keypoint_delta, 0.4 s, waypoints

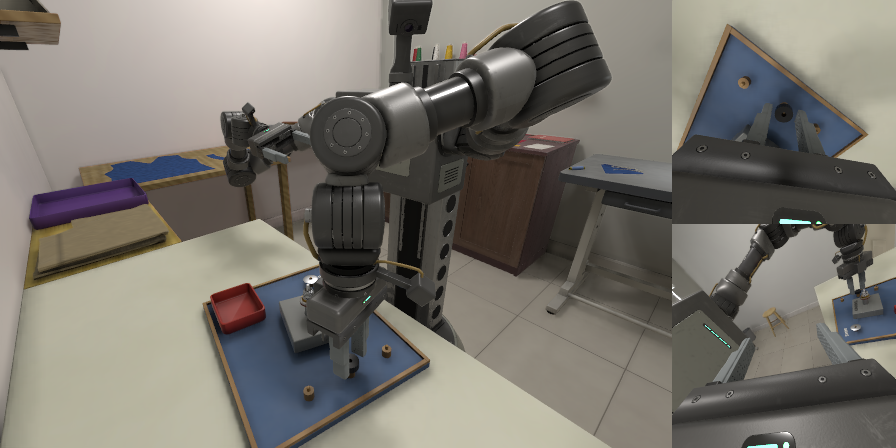R -97 158 776, 76 13 -63, -64 27 -72, 87. L 11 344 314, 0 100 0, -58 0 -81, 33. Camera 388, -1 42 91, 100 3 0

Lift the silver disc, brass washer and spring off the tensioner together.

R506509419439560429473530514 L496465528478492470514504468
